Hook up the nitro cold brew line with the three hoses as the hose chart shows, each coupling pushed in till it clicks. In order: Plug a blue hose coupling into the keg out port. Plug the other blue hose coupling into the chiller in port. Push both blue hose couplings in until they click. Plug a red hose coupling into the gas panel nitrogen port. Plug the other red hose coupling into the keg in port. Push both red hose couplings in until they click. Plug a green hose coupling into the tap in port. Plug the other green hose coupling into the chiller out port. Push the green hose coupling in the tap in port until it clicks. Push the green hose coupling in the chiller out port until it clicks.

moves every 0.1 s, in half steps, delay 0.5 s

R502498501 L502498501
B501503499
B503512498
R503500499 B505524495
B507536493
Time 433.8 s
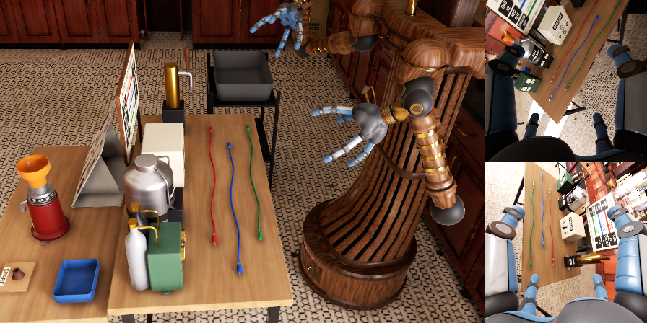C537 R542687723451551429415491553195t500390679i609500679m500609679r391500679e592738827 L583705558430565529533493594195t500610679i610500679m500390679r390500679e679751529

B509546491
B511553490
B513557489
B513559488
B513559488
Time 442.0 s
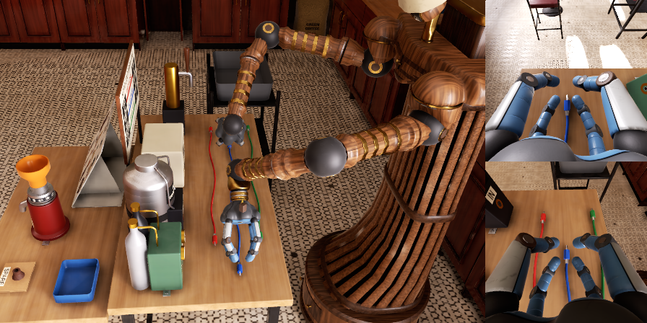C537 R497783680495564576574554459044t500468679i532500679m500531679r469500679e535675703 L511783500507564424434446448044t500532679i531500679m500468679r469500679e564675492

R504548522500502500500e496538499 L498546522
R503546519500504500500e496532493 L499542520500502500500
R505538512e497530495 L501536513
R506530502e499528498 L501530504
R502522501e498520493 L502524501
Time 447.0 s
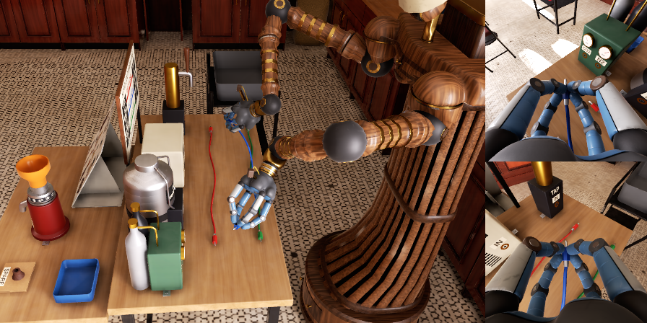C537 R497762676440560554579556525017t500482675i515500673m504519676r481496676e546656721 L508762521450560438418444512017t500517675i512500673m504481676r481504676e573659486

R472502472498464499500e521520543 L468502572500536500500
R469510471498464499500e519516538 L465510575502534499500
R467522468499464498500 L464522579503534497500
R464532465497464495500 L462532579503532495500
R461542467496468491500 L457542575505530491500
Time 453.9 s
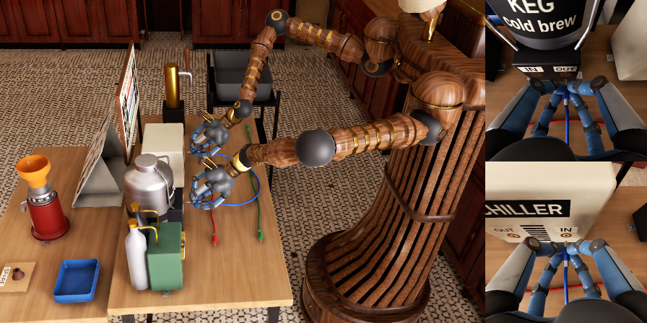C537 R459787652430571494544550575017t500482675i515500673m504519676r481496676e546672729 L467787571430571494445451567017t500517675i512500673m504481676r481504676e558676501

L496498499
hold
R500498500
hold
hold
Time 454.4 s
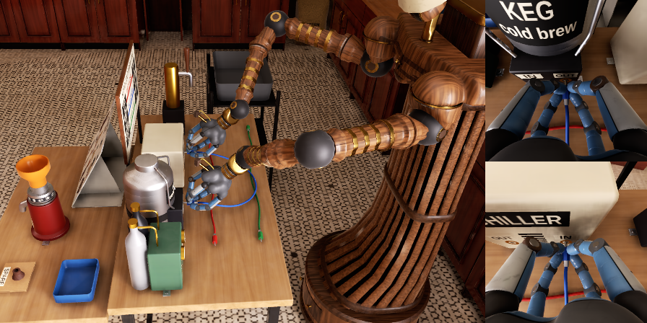C537 R456787652429570494543551575017t500482675i515500673m504519676r481496676e545673728 L464788571429570495446450567017t500517675i512500673m504480676r481504676e558677501

hold
hold
hold
hold
hold
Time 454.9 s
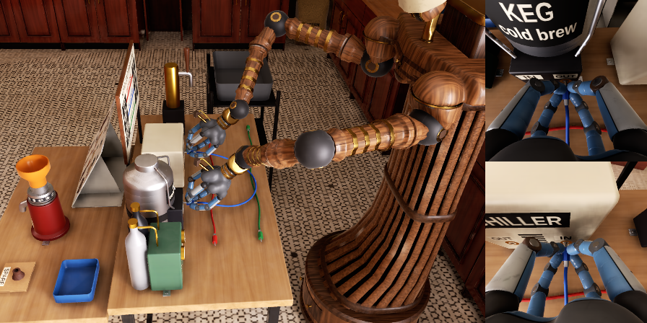C537 R456787652429570494543551575017t500482675i515500673m504519676r481496676e545673728 L464788571429571495446450567017t500517675i512500673m504480676r481504676e558677501

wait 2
R496498499t500502499i497500499m496491495r509504495 L496498499t500498499i498500499m496509495r509496495
R494498498t500507496i489500494m496482490r517504490 L494498498t500492495i489500493m496518489r518496489
R490498497t500510494i485500490m496478486r521504486 L490498497t500489493i485500490m496522486r522496486
R486498498i489500492 L486498498t500492495
R486498498t500503498i493499495m496484490r517506490 L488500499t500496498i490501494m496517491r517494490
Rt500496503i502499502m496493497r507506497 L490500499t500502502i498501500m496508497r509494496
R494498498t500491505i510499506m496501501r499506501 Lt500508505i507501505m496500501r500494501
Rt500489506i513499507m495505503r495506503 Lt500510505i510500506m496497502r497494502
Rt500495502i506500503m496499499r500505500 Lt500507503i508500504
Rt500503499i493499496m496487493r511504494 Lt500499499i495500497m496508496r508495496
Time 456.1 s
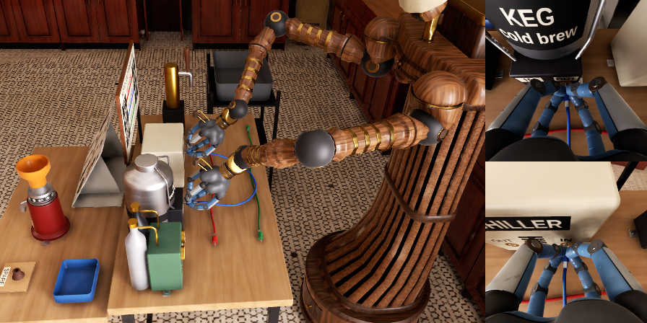C537 R454787651429570494544550575008t500489671i509501670m504516674r484493674e545673727 L462787570429570495446450567008t500511672i509499671m504484674r484506674e557677502

R498500501t500509494i483499489m496477486r521504487 Lt500492495i485501490m497519489r518496489
R502500501t500509495 L502502499t500489494i481501488m497523486r522496487
R506498502t500507496i489500493m496480488r519504489 L506500500i486501491m496521487r520496488
Rt500502500i495500498m496487493r513504494 L506500500t500497499i493501496m496513493r513496493
R504498499t500492504i508500505m496501500r499504501 Lt500507503i507500503m496500500r500496500
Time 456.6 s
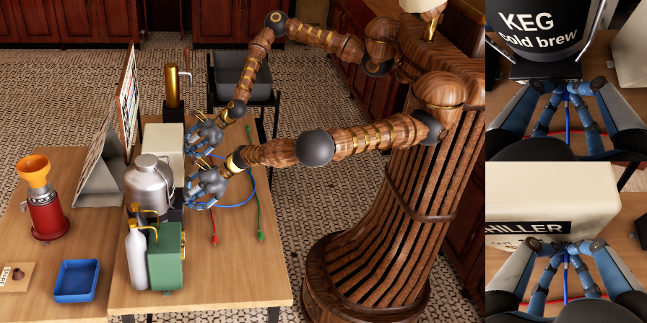C537 R454787651429570494543551575016t500484674i516501674m504519676r482496675e544673727 L462787570429570496446450567016t500516675i515499675m503481676r482504676e557677502

Rt500485506i518500508m496511504r489504504 Lt500515506i518500507m496489504r489496504
Ri518500507m496512504r487504504 Lt500514505i518500507m496487504r487496504
Rt500489505i512500505m495512504r487505504 Lt500510504m495487504r486495504
Rt500490504i508499503m496507502r494504502 Lt500509503i509501503m497493502r493495502
Rt500490504i507499503m498501500r499502500 Lt500508503i508501503m499499500r499497500
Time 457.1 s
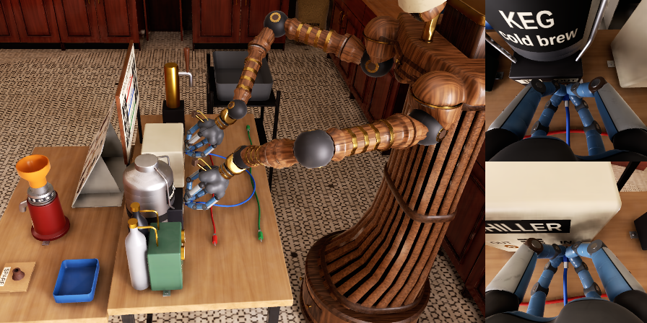C537 R454787651429570494543551575009t500487673i509500670m506516675r485494674e545673728 L462787570429570495446450567009t500513673i509500672m505484675r485506675e557677502

R498500499t500490505i508499504r501500500 L498500499t500508503i509501503r502499500
R514504502501498502500t500489505m501498500 L512504501499496502500t500509504
R528510503t500489505i508498503r501500500 L525508500499494502500i509501504m500501500
R522508502499498502500i502499501 L520506501499496502500i503501501
R510500501t500502499i498500499 Lt500497499i498500499
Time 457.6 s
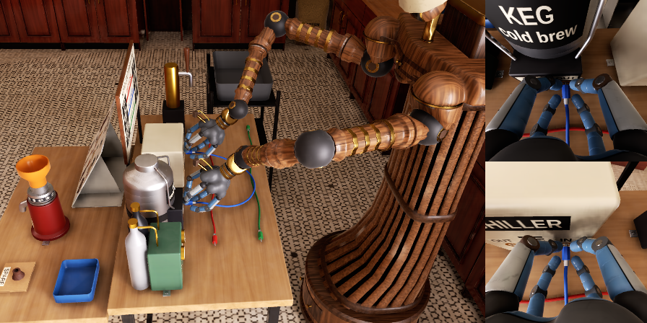C537 R455787651429570494543551575033t500477676i524501677m499530679r471500679e545673728 L463788571429570496446450567034t500524677i523499677m500470679r470500679e557677501

R506498500t500506498i496501499 Lt500495498i496500498
Rt500509498i494501499m500497500r503500500 Lt500494499i495500499m500503500r503500500
Rt500512499i490500499m500491500r508500500 Lt500490499i491500500m500508500r509500500
Rt500508499i493500499m500493500r507500500 Lt500488500i488500500m500512500r511500500
Rt500507497i490500496m500490496r509500496 Lt500494500i492500500m500505500r506500500
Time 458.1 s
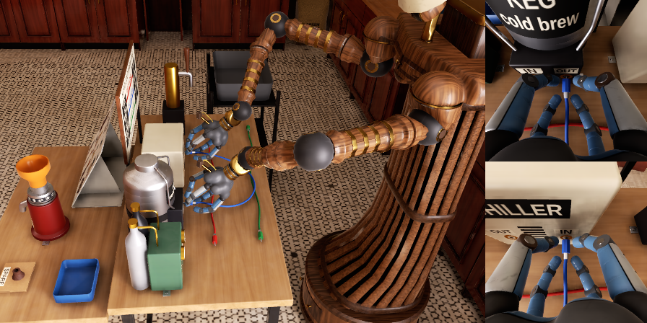C537 R459789652428569493542551575043t500466682i531499680m500528679r472500679e546675731 L466789571429570493444449566042t500533681i532500680m500472679r472500679e557679501

Rt500503500i497500500m500497500r502500500 Lt500495499i494500499m500506499r505500499
Rt500504501i496500501m500496501r503500501 Lt500496498i495500497m500505497r506500497
Rt500501499i498500499m500498499r502500499 Lt500494496i492500495m500508495r509500495
Rt500508494i487500491m500487491r513500492 Lt500492496i490500494m500510495r511500494
Rt500514490i478500485m500478485r521500486 Li489500495
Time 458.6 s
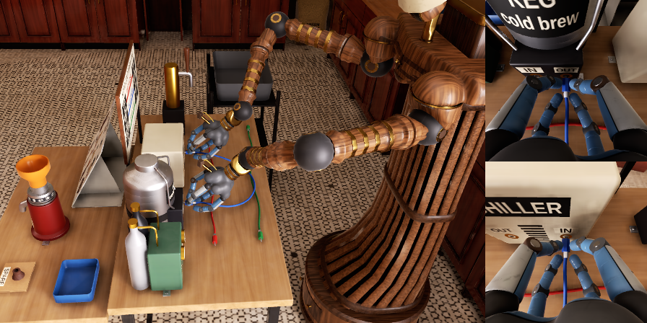C537 R459789652428569493542551575022t500480679i521500679m500521679r479500679e546675731 L466789571429570493444449566019t500519679i520500679m500480679r481500680e557679501

Rt500517490i476500484m500476484r524500485 Lt500491496i488500494m500511495r512500494
R501500498t500517490i475500484m499476484 L500500500i487500493m500512493r513500493
R499500498r523501485 L498500499t500490495i486500493m500513493r514500493
R495500497 L494500498t500490494i485500492m500514492r515500492
R486502496i474499484 L486500498t500489494i484500491m500515492r516500491
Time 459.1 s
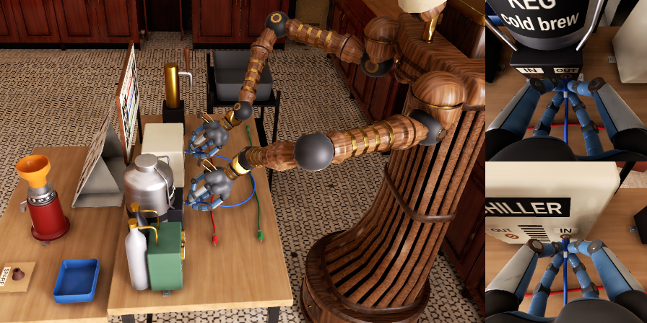C537 R459789652428569493542551575013t500483677i517500677m501516677r483500677e546675731 L466789571428569493444449566015t500517678i518500678m500483678r484500678e557679501

R480502497 L480500497t500489494i483501490m500517491r517500490
R476502498 L476500496t500488494i482502490m500518490r518500490
R474502497 L474500497t500488493i481502489m500519489r519501489
R474502497 L472500497t500488493i480503488m500521488r520501488
R475500500 L476500496
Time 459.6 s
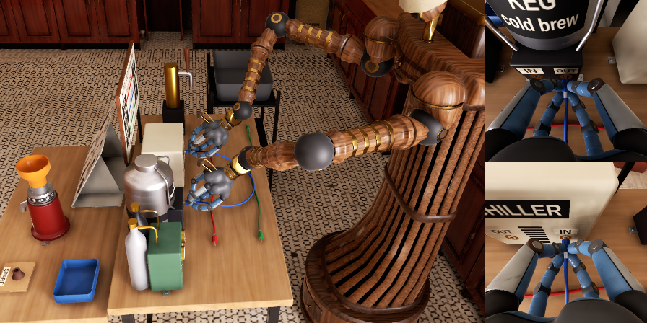C537 R459788652428569493542551575011t500485676i517502677m501515676r485500676e546675730 L466789571428569493444449566013t500516678i518499678m500483678r484500678e557679502

R482498499 L479498494i481503489m500521488
hold
hold
R492500500t500509495i481496487m500477486r520501488 L489500495t500492495i484504491m501518490r517502490
R499502502t500498499i495496495m500491494r506501495 L497502495t500502498i496504496m501506495r504502495
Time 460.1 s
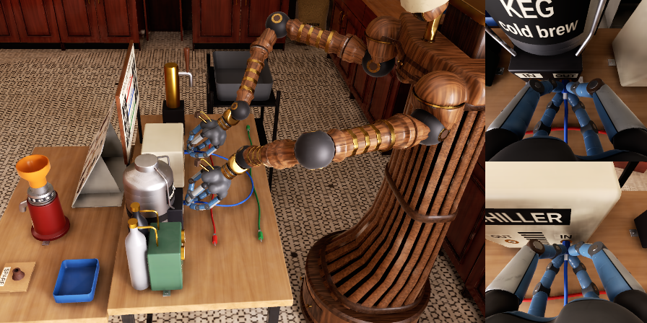C537 R456788651428569493542551575009t500488675i514506676m500517677r485499676e545674728 L464788571429570493444450566012t500514677i517497678m500482678r484498678e557679503

R506502502t500485503i511496501m500508500r490501501 L503502497t500514501i510503500m500491499r489502500
R508500502t500481504i517496503m500515502r484501503 L504500499t500516502i515502501m500486501r485501501
R508496500t500482504i519495504m500517503r483502504 L508494500t500516502i516502502m500484502r484500502
R512488501t500493502i510497503m500510502r490501503 L513486499t500508502i509501502m500491502r491500502
R522474504500502500500i503498501m500503501r497500501 L521474499500498500500t500505502i503500501m500497501r497500501
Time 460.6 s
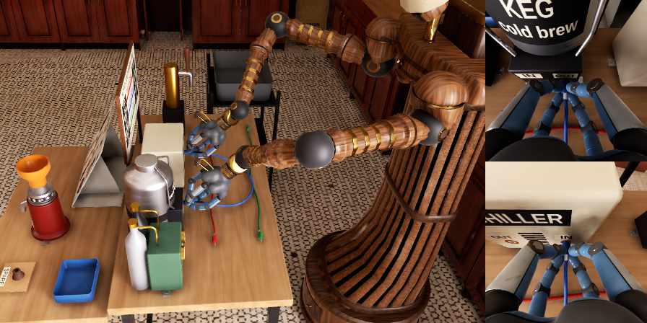C537 R456788652428569493542551575011t500487675i514506676m500517677r484499676e545674729 L464789571429570493444449566013t500516677i517498678m500483678r484499678e557679502

R531462508500504500500t500501500m500499500 L535464499500496500500e504472499
R538450519500512500500 L552452493499486502500t500499500i499500500m500501500
R539442533499524502500 L563442488499476502500t500498499
R527450545501532502500 L560450483499470502500
R516468548501534502500 L551466481497466503500
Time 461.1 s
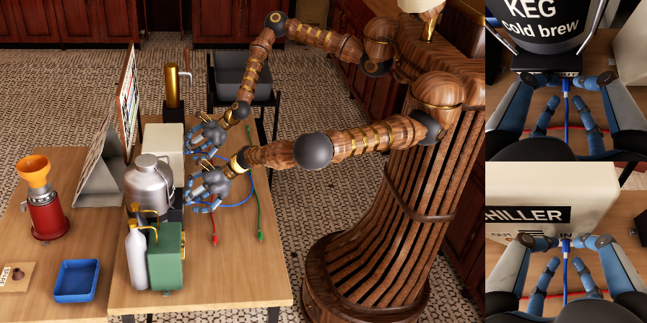C537 R459786652428569493542551575046t500467679i533500679m500533679r467500679e546672731 L466786571429570493444449565047t500534679i533500679m500467679r467500679e558677501

R508480548501536502500 L543482479497464503500
R503488549501536502500 L541488478498464501500
R503492549503536503500 L541492478498464501500
R505492549503538503500 L541494478498464501500
R505494549503538503500 L544496477498464501500
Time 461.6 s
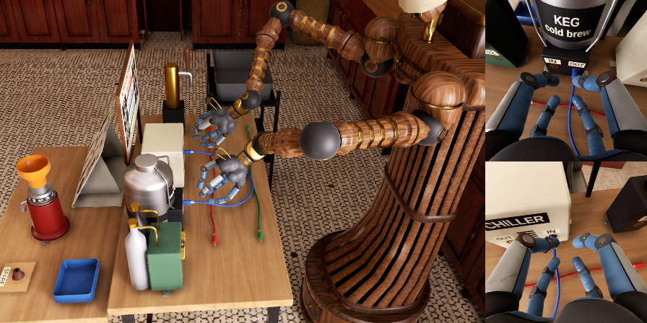C537 R467774662427568509556552564044t500468679i532499679m500532679r468500679e550663734 L481774567430568478433448552044t500532679i532500679m500468679r468500679e559668501

R507496550503536503500 L544498475498464501500
R507498552501536502500 L544498475496464501500e485518523
R506498553502538501500 L544498475496462501500e485520523
R509498552502538501500 L544500477498462501500e489520518
R507500550502536501500 L544502475498464499500e490506522
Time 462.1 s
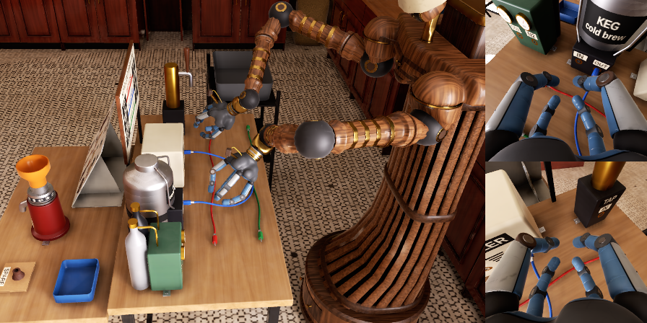C537 R468772677433566534573553542044t500468679i532499679m500532679r468500679e549665732 L492771560440566455420447528044t500532679i532500679m500468679r468500679e557671504

R507500552502536501500 L544502475498464499500e488492528
R507500552502536501500 L544502475498464499500e490482530
R507504550502536501500 L544504477498464499500e490484530
R506504547502536501500 L541506478498462499500e491486527
R504504545502536501500 L541506480500462500500e491490525
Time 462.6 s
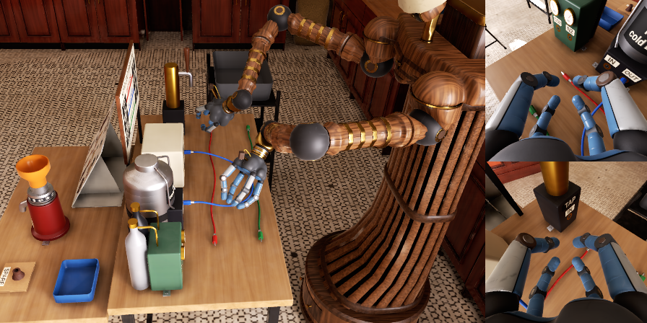C537 R469772693447565555583554515044t500468679i532499679m500532679r468500679e548669732 L505771553457565437416446501044t500532679i532500679m500468679r468500679e554674508

R506512541502536501500 L542512482501464498500e494506513
R507520537502536501500 L543522485501464498500e493518511
R508530533500534500500 L542534489501464498500e490514522
R507546527500530500500 L537548493500468500500e487526524
R509558519500524500500 L528558497500476500500e488550515
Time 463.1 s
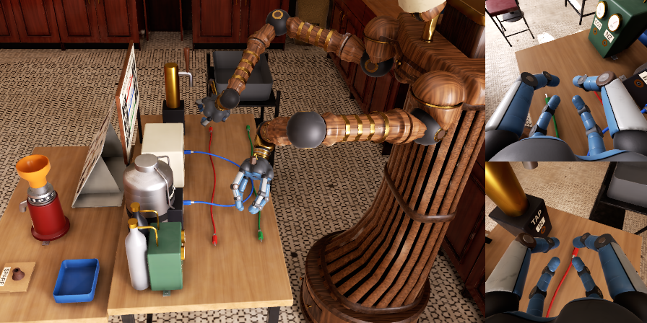C537 R471773707469565570583554487044t500468679i532499679m500532679r468500679e546674731 L517773546480564426421445474044t500532679i532500679m500468679r468500679e552669515

R506552508502514501500 L517554498501486498500e492548508
R503536503 L511540499501494498500
R504518499 L506522500
R502504499500500500500 L502506499
hold
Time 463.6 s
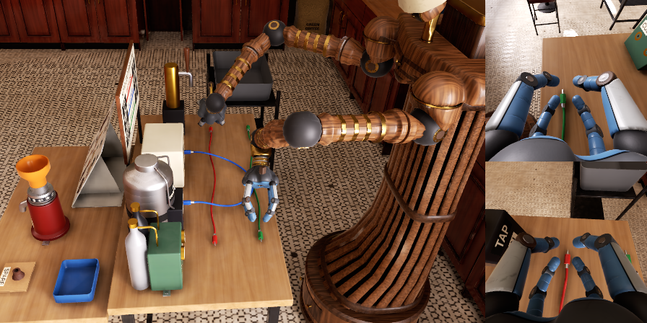C537 R473784716491565576575554462044t500468679i532499679m500532679r468500679e544686728 L528784544503564423431445452044t500532679i532500679m500468679r468500679e550675518

hold
hold
hold
hold
L502500499
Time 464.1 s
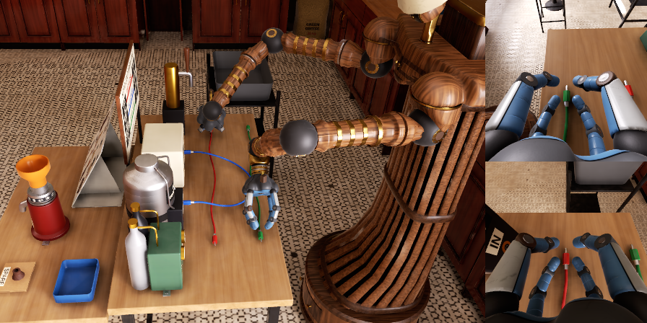C537 R474790717493564577575554461044t500468679i532499679m500532679r468500679e543691726 L529790544506564423432446450044t500532679i532500679m500468679r468500679e549680519

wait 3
L501506496
L499514496499502502500
L501522498
L502528499
L501528498
L501520498t500497500i497500500m500503500r503500500
L504512499t500492500i491500500m500509500r509500500
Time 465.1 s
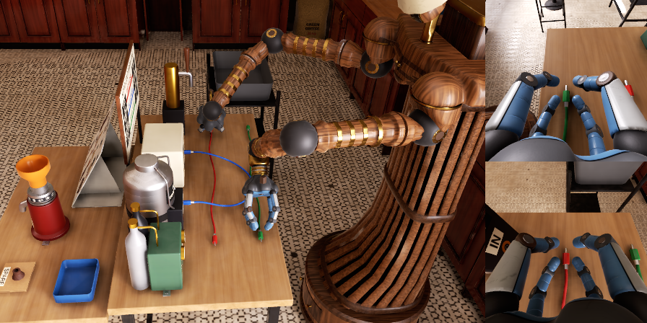C537 R473790717493564576575554461044t500468679i532499679m500532679r468500679e543691726 L528791543505564423432446450044t500532679i532500679m500468679r468500679e549681519

Lt500488500i488500500m500512500r512500500
L502502499
Lt500498498i495500497m500505497r505500497
L501500498t500498497i494500495m499508494r508499494
Lt500497496i493500494m499510493r510498493
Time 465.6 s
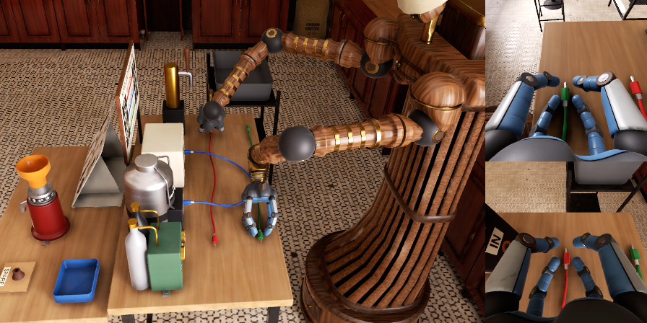C537 R473790717493564576575554461044t500468679i532499679m500532679r468500679e543691726 L528798543505564423432446451037t500529679i529500679m500472679r471501679e548686520

L502496499t500496498i494500497
L502490501t500498499
L501480504i499500500r506496497
L502472509m496507497e498482506
L502478507e498484506
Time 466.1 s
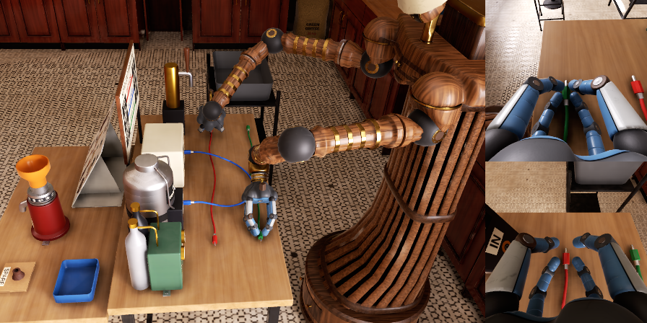C537 R473790717493564576575554461044t500468679i532499679m500532679r468500679e543691726 L528798543505564423432446451020t500519676i516500675m503480677r480503677e548686520

L503490503
L502498499
hold
hold
L502498499
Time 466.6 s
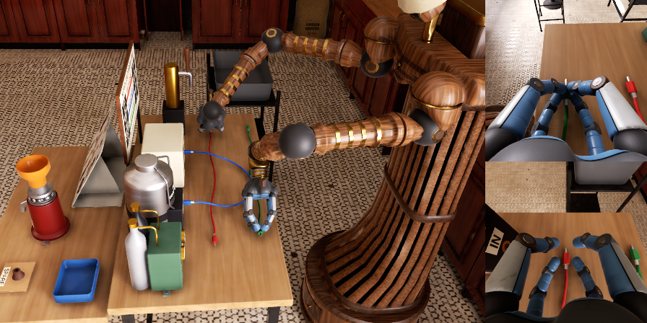C537 R473790717493564577575554461044t500468679i532499679m500532679r468500679e543690726 L528793545504564423432446451017t500517675i513500673m504481676r481504676e548683521

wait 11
L504498478
L506500456
L509500430502498501500
L511500414e523484444
L511502406500498500500e525482445
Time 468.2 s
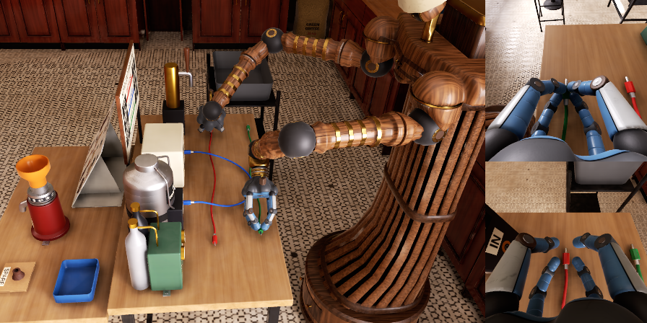C537 R473790717493564576575554461044t500468679i532499679m500532679r468500679e543691726 L528793545504564423432446451017t500517675i513500673m504481676r481504676e548683521

L511502408e527488445
L511502408500498500500e533484440
L512504408e534484443
L512504408500498500500e533488447
L510506409500498500500e540504438
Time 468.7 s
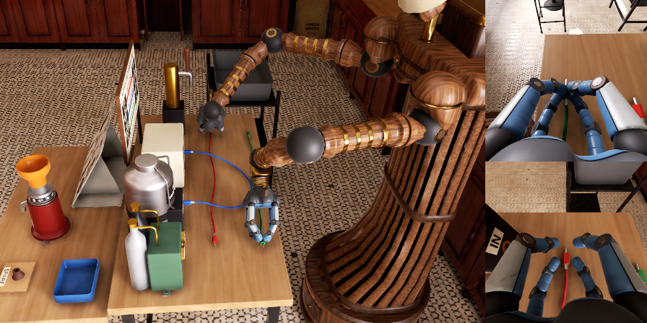C537 R474790717493564576575554461044t500468679i532499679m500532679r468500679e543690726 L530794526505564423433446450017t500517675i513500673m504481676r481504676e554678507

L508508415e545524432
L510512426500498500500
L506510446
L507512467
L504508485t500504501i505500501m496502498r501496499
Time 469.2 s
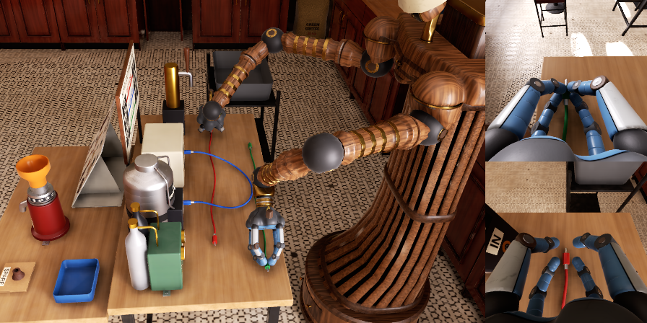C537 R473790717493564576575554461044t500468679i532499679m500532679r468500679e543690726 L533795501507564424434446448017t500517675i513500673m504481676r481504676e565675490

Lt500510503i513500504m496494501r493496502
Lt500513504i517500505m496489502r488496503
L502496501t500510503i514500504m498489502r489497502
L502494501m499490502r490498502
L501492502t500502500m499492502r492499502
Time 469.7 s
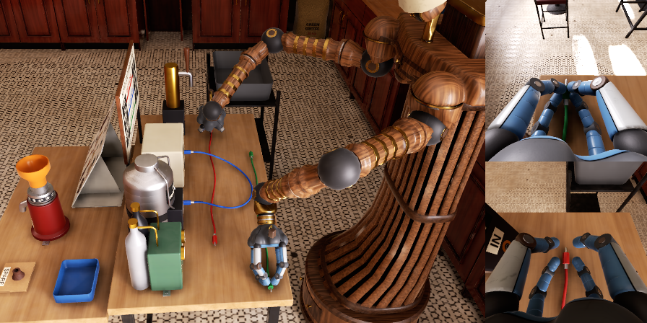C537 R474790717493564577575554461044t500468679i532499679m500532679r468500679e543691726 L535798487508564424434446448018t500518675i514500674m504480677r481504676e571678482

L498476506m499494502r493499502
L491460512m499496501
L470448533m500501500r501500500
L452450555m500503499r503500499e468482543
L438462568e458492555
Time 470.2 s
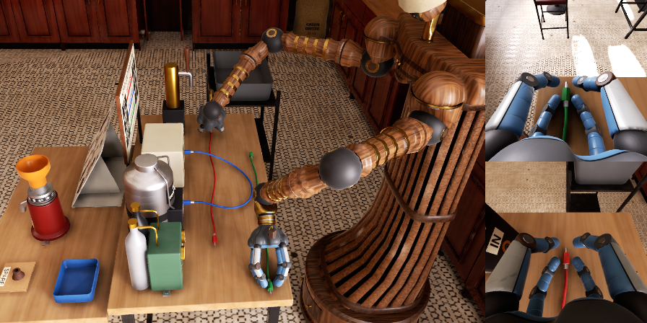C537 R474790717493564577575554461044t500468679i532499679m500532679r468500679e543691726 L535797487508564424434446448044t500531679i531500679m501468679r468500678e572677481

L433476571500502500500e455508560
L433488573r501500500e454520564
L435494573e452530570
L434498575e453534574
L433500573499502502500e456532577
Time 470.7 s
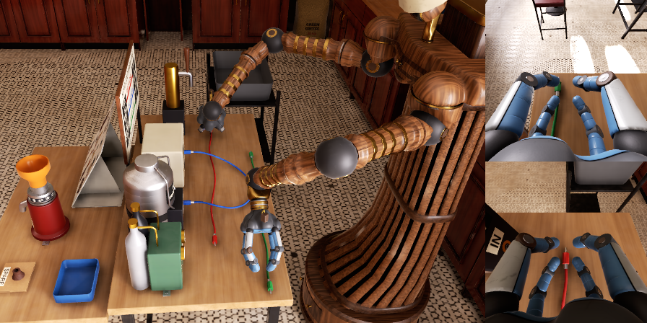C537 R474790717493564577575554461044t500468679i532499679m500532679r468500679e543691726 L524786498508565424434446448045t500532679i532500679m500467679r467500679e566671489

L433502573
L435506573
L440510567
L449514557499504502500
L462516540e482528557
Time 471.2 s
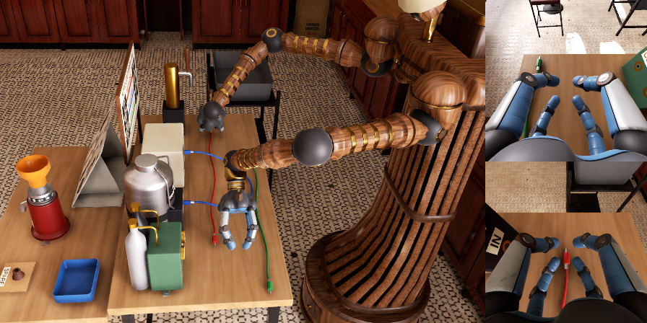C537 R473790717493564577575554461044t500468679i532499679m500532679r468500679e543690726 L505784518507564424433446448045t500532679i532500679m500468679r468500679e554677507

L477516525
L491512510
L500506500
hold
hold
